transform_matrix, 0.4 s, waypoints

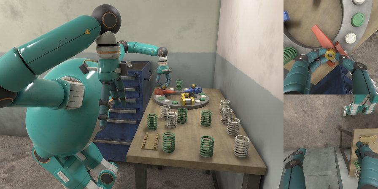R 328 -418 1069, 0 0 -100, 0 100 0, 126, tips 0 -75 146, 12 74 147, -12 74 147. L 399 490 891, 3 4 -100, -81 -59 -5, 17, tips 0 17 145, 12 -19 146, -12 -15 146. Base. Camera 503 -920 1287, -17 93 -31, 98 17 -2
right matrix: -1.000 -0.001 -0.002 0.328 -0.001 1.000 0.004 -0.418 0.002 0.004 -1.000 1.069; gripper: 0.126; thumb: 0.000 -0.075 0.146; index: 0.012 0.074 0.147; middle: -0.012 0.074 0.147
left matrix: 0.592 -0.805 0.033 0.399 -0.806 -0.590 0.044 0.490 -0.016 -0.053 -0.998 0.891; gripper: 0.017; thumb: 0.000 0.017 0.145; index: 0.012 -0.019 0.146; middle: -0.012 -0.015 0.146
base: 0.000 0.000 0.000

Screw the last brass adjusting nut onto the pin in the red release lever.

left matrix: -0.003 -0.999 0.047 0.401 -1.000 0.004 0.015 0.492 -0.015 -0.046 -0.999 0.891; gripper: 0.002; thumb: 0.000 0.003 0.139; index: 0.012 -0.002 0.139; middle: -0.012 -0.008 0.143
